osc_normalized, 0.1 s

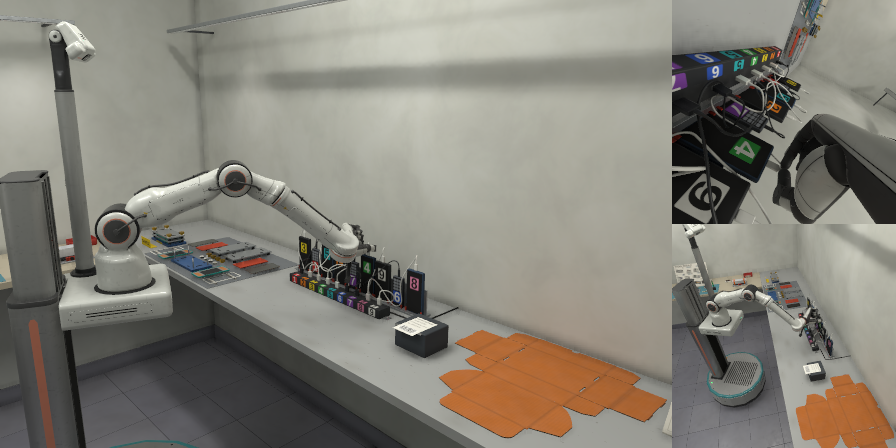R 908 151 976, 91 36 -21, -37 93 0, 0, tips 24 55 153, 26 77 155, 9 62 96, -14 60 83, -31 57 77. Base. Camera 148 -1640 1538, 32 92 -24, 94 -33 -1

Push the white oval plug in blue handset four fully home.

[0.000, 0.000, 0.000, 0.000, 0.000, 0.000, 0.88, 0.000, 0.000, 0.000, 0.004, 0.010, -0.002, 0.000, 0.000, 0.000, 0.000, 0.000, 0.000, 0.000, 0.000, 0.000, 0.000, 0.000, 0.000]
